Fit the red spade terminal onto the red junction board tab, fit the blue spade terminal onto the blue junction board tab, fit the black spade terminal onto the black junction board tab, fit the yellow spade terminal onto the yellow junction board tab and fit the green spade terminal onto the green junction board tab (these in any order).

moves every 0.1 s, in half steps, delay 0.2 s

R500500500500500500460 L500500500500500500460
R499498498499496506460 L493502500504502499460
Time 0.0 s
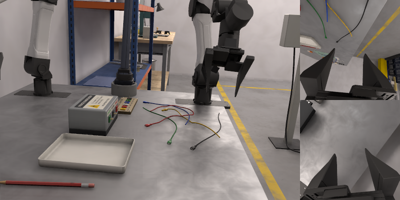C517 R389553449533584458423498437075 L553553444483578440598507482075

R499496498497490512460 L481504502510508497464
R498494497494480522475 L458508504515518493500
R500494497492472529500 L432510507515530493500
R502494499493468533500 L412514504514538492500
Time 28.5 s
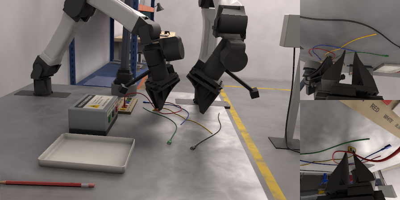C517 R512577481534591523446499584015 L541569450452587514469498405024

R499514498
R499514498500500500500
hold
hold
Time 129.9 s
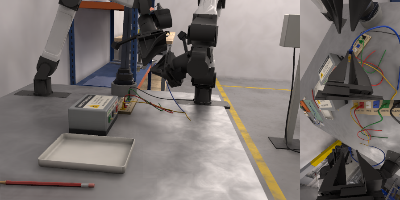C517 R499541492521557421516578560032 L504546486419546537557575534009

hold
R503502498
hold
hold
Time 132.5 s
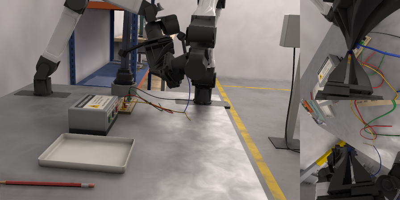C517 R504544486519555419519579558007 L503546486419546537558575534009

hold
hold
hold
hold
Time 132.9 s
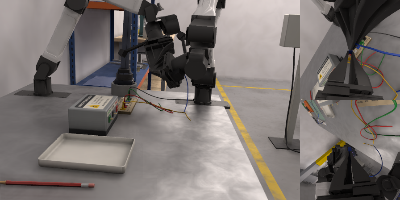C517 R504544486519555419519579558003 L503546486419546537558574534009

hold
hold
hold
R504504492499502498500 L499494506504500502515
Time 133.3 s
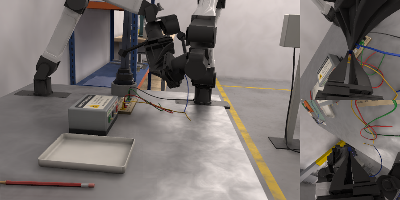C517 R504544486519555419519579558003 L503546486419546537558574534009

R499502498500500500500 L500498500500500500500
R497502500 L499498498
hold
hold
L500498497498500501500
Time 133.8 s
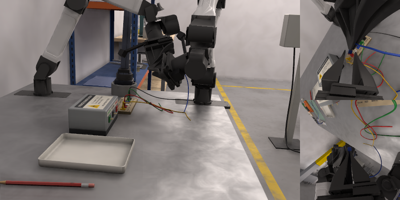C517 R504544486519555419518579558003 L503546486419546537558574534024

L508494491493496498500
L515492486488494494500
L521490479477494487500
R499498498500500500500 L525490476470498480500
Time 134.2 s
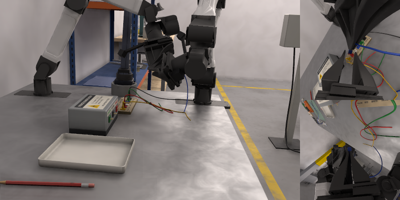C517 R504544486519555419518579558003 L504546485419548534558574533024

R497494500507498502500 L528492474465502477500
R496492501514494505500 L528496471463502475500
R492494503523488507500 L528500468462502474500
R489496506530484510500 L526502465461502475500
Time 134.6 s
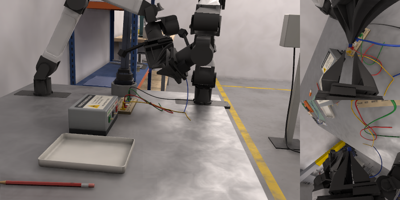C517 R504544486519557420517578560003 L508545481425561525566572522024

R483504508536482510500 L526504462461502475500
R479512509537482512500 L526504462462502474500
R473518508536480510500 L525504461462500474500
R472520509536480508500 L527506459463500475500
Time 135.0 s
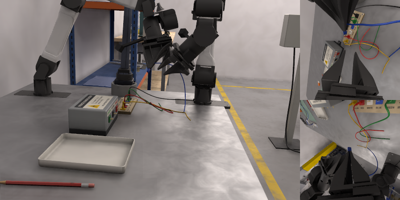C517 R502545487521571433506567574003 L512545475435575511576564506024

R466522508538480506500 L527508456462500476500
R466524508540480502500 L526508458463500475500
R462528509538480501500 L525508461462500476500
R462530509538480496500 L523510465462500476500
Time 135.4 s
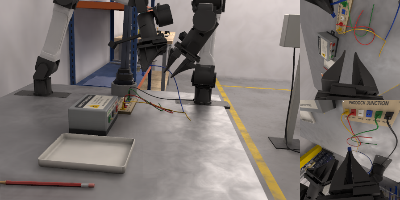C517 R497549489524585453494550587003 L517547469447585494585552494024

R462532509538478494500 L522510466462500476500
R462534506537480492500 L518510471462502476500
R466534506537480489500 L515506476461502479500
R472534506535480486500 L511504481461504482500
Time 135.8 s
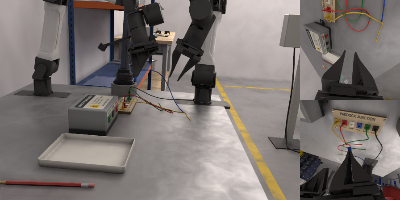C517 R489555490530593479482527595003 L521549462461588473592535483024

R478534507534480482500 L509502485463504485500
R484532505533480480500 L504500489467504487500
R488530504528482481500 L502500493474504489500
R494526502524486482500 L502500496481504492500
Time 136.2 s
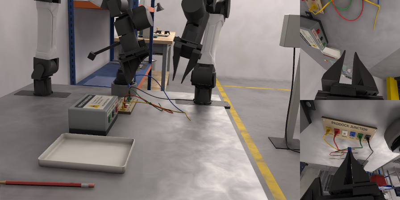C517 R486560491537593500474511596003 L523549460468584457594523476024

R497526502516490485500 L502500499489502496500
R498524501511494491500
R498516501
hold
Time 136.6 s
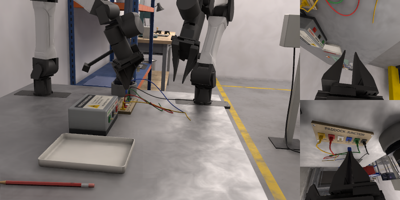C517 R484565492545588515467501594003 L523549459471581449595517473024

hold
hold
R503516500503500500500
R504526502
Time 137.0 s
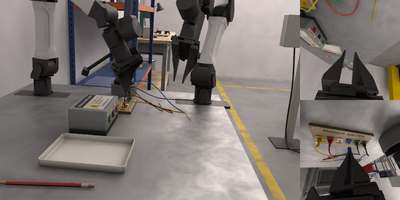C517 R484566492546587517466500594003 L523549459471581449595517473024

R504526502
R501518502503500500500
R502510499
R501508502
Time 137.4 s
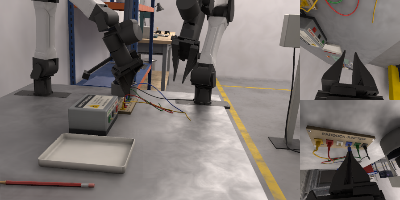C517 R485570492545587518466499594003 L523549459471581449595517473024

R498510501
R496510501
R490516503502502506500
R482522503503502510500
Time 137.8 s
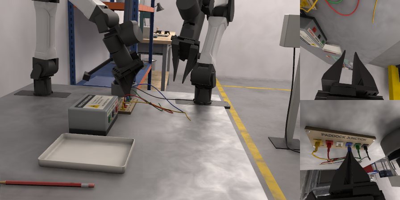C517 R485570492546587518466499594003 L523549459471581449595517473024

R480522503
R481522505
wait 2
R463540511506502521500
R441558518508502530500
R413580524511502544500
R382604533515504559500
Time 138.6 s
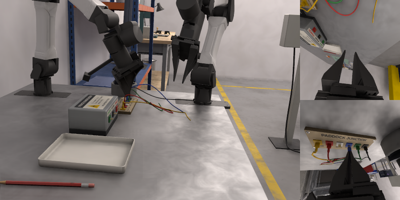C517 R485571492545587518466499594003 L523549459471581449595517473024

R349626546519504574500
R324642557522504584500
R322636554522504584500
R323622552
